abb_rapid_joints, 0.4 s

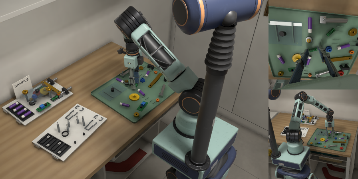R joints -11 50 -44 101 40 50 -69, 485 -184 37, -7 -2 -100, 32 -95 0, 42. Torso joints 364. Base. Camera -357 794 1068, 50 -58 -64, -75 -66 0
MoveAbsJ [-11.3,50.3,-43.9,100.5,40.1,49.9,-69.3], vmax, fine, tool0;
g_MoveTo 42.2;
Set_torso [364.2];
Set_base [0.0,0.0,0.0];

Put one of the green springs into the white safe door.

g_MoveTo 22.3;
Set_base [-0.2,0.0,0.0];
